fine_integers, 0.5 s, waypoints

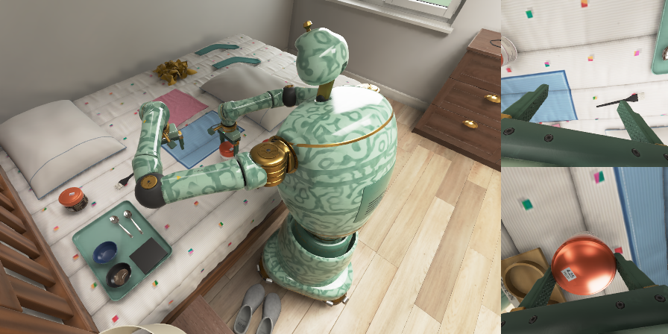R 525 108 82, 0 5 -100, 100 2 0, 88. L 562 381 214, 16 -4 -99, 25 97 0, 110. Base. Camera -158 587 923, 48 -44 -76, -65 -76 2
52458,10754,8153,-21717,-22158,-509,8847,56205,38109,21418,3752,29482,-326,11000,0,0,0

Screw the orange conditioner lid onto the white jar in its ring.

52458,10754,6553,-22035,-22485,5,6464,56211,38115,21422,3753,29481,-336,11000,2,28,-9
